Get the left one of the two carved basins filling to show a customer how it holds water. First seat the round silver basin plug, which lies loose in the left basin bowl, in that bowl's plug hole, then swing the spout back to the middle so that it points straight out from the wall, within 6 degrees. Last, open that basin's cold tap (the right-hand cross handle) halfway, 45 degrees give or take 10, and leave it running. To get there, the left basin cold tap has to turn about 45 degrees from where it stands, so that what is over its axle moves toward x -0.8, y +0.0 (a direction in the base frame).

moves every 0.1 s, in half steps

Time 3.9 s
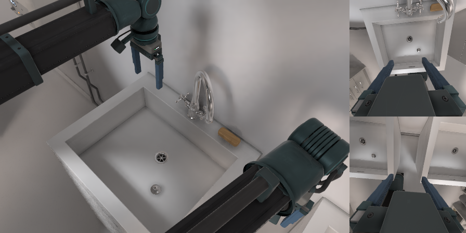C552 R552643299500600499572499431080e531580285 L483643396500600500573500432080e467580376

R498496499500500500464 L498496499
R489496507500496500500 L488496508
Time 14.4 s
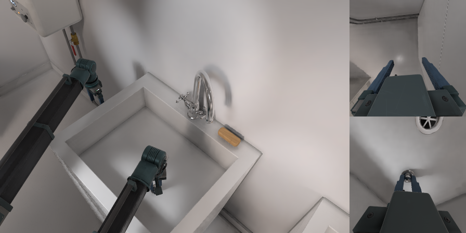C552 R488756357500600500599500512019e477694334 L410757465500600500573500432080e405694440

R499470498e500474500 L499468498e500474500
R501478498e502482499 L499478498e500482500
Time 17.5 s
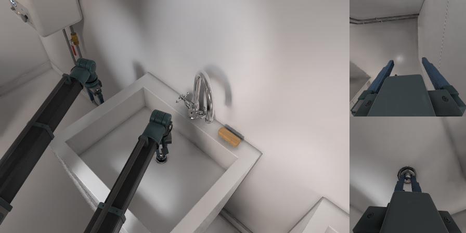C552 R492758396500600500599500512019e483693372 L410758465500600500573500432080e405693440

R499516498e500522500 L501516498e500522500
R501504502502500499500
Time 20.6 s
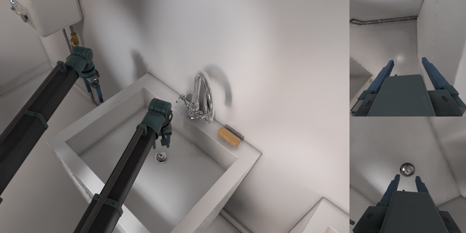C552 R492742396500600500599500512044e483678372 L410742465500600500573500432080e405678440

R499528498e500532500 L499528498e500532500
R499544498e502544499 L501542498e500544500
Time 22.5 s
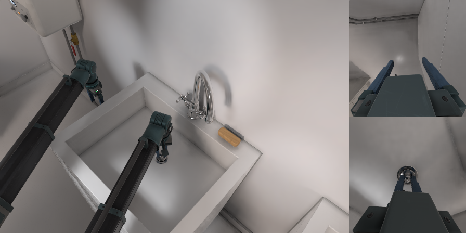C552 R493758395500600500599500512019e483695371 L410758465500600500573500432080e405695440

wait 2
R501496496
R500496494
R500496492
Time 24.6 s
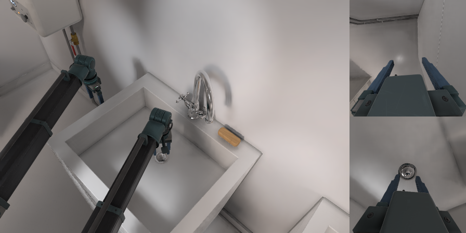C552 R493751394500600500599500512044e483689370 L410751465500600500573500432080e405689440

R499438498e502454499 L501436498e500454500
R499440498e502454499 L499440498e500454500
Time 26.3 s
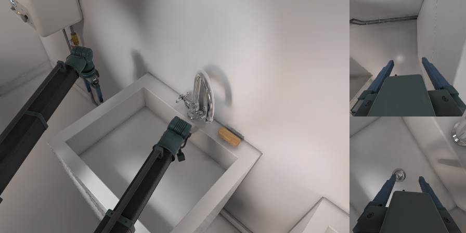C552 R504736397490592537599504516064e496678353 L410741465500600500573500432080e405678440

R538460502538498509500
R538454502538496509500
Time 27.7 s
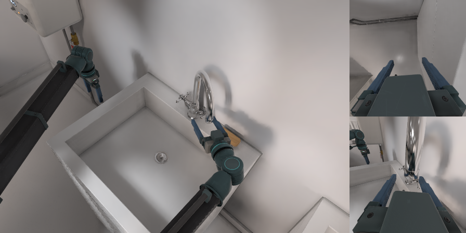C552 R531692396474522594596502527064e529678320 L410741465500600500573500432080e405678440

R515420486535496507500
R508426483533496506500
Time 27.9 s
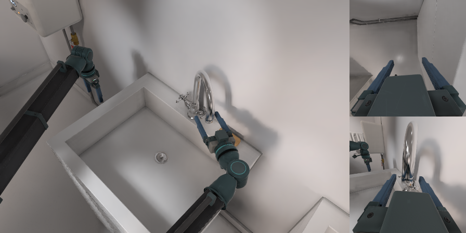C552 R533685395472510595596501528064e532678318 L410741465500600500573500432080e405678440

R502442485524498504500
R501458489518498504500
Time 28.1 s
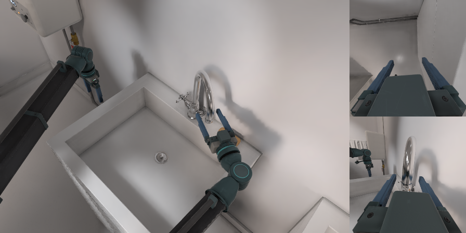C552 R533680394471503596596500529064e533678316 L410741465500600500573500432080e405678440

R500476494
hold
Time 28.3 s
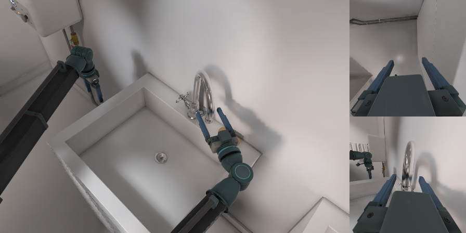C552 R533679393471500596596500529064e533678316 L410741465500600500573500432080e405678440

R499492498502500499500
hold
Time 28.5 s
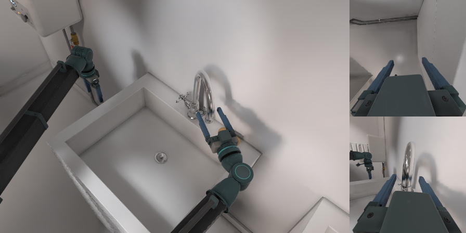C552 R533678393471500596596500529064e533678316 L410741465500600500573500432080e405678440

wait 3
R497496497
R497496495
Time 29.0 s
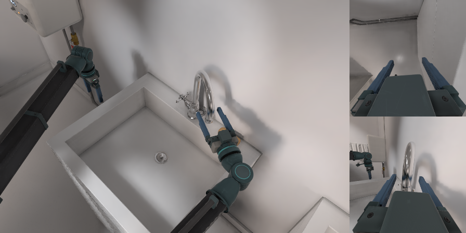C552 R533678393471500596596500529064e533678316 L410741465500600500573500432080e405678440

hold
hold
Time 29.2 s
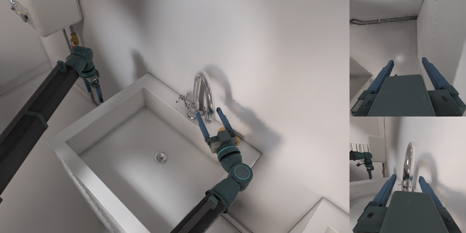C552 R533678393471500596596500529064e533678316 L410741465500600500573500432080e405678440

hold
R501494498500500500460
R501494498500500500460
R499496498500500500460
hold
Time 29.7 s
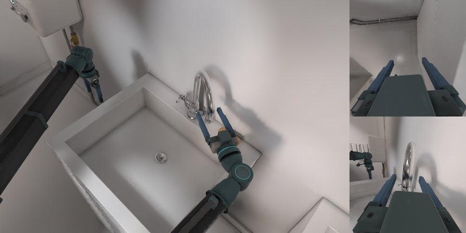C552 R533678393471500596596500529064e533678316 L410741465500600500573500432080e405678440

hold
R499494498500500500468
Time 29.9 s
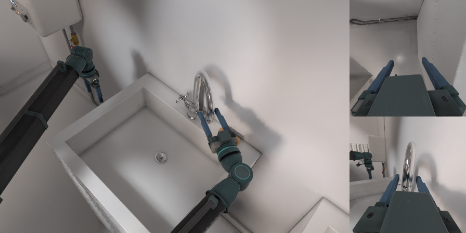C552 R533678393471500596596500529040e533678316 L410741465500600500573500432080e405678440

hold
hold
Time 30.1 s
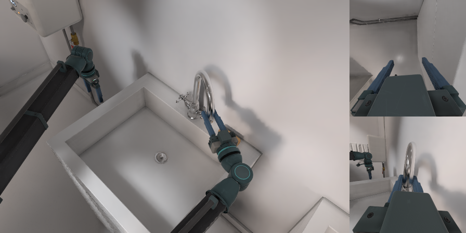C552 R533678393471500596596500529026e533678316 L410741465500600500573500432080e405678440

R495496497500502500500
R482496496500506500500
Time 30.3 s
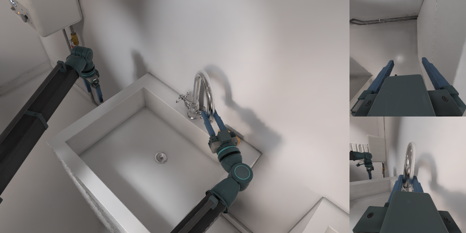C552 R533678393471500596596500529026e533678316 L410741465500600500573500432080e405678440

R464496495500510500500
R443496497500514500500
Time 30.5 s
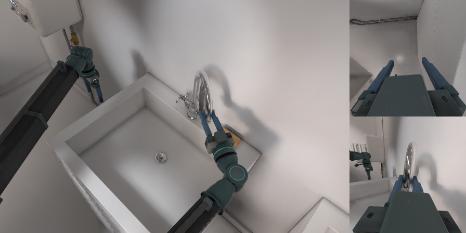C552 R530678393475500597597500525026e528678314 L410741465500600500573500432080e405678440

R432496502500516500500
R423496508500518500507
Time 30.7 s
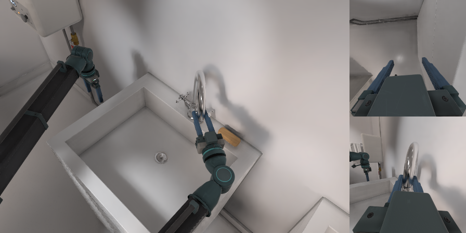C552 R523678393481500598598500519026e518678313 L410741465500600500573500432080e405678440

R423496515500520500500
R425496520500520500500
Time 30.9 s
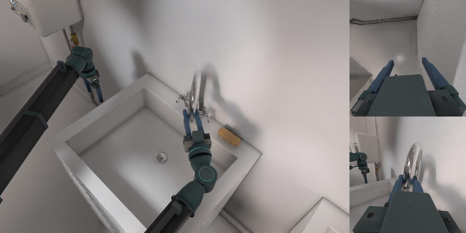C552 R516678394488500599599500512026e507678313 L410741465500600500573500432080e405678440

R429496528500520500500
R434496532500518500500
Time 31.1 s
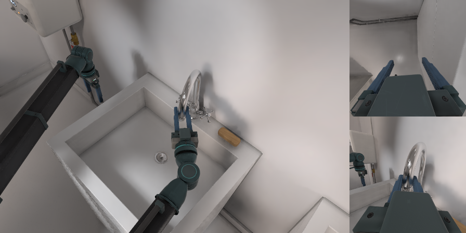C552 R509678397496500600600500504026e496678314 L410741465500600500573500432080e405678440

R443496534500516500500
R458496528500514500500
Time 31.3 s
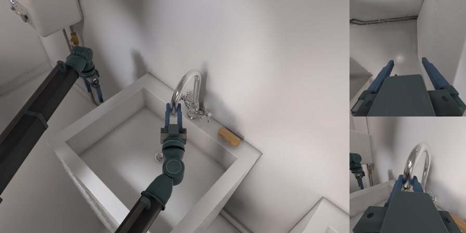C552 R503678401502499600600500498026e488678317 L410741465500600500573500432080e405678440

R470496520500508500500
R484496510
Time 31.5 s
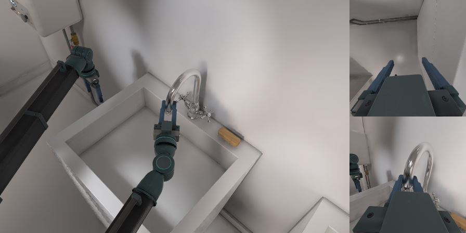C552 R500678403506499600600500494026e483678319 L410741465500600500573500432080e405678440

R493496504500500500530
hold
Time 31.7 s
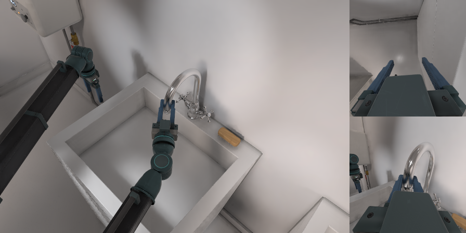C552 R499678404506499600600500494026e482678319 L410741465500600500573500432080e405678440

hold
hold
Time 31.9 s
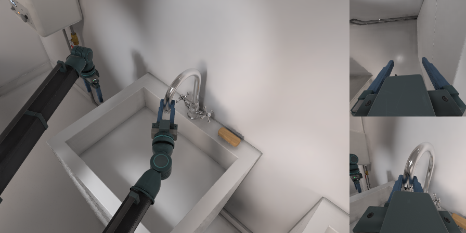C552 R499678404507499600600500493026e482678320 L410741465500600500573500432080e405678440

hold
hold
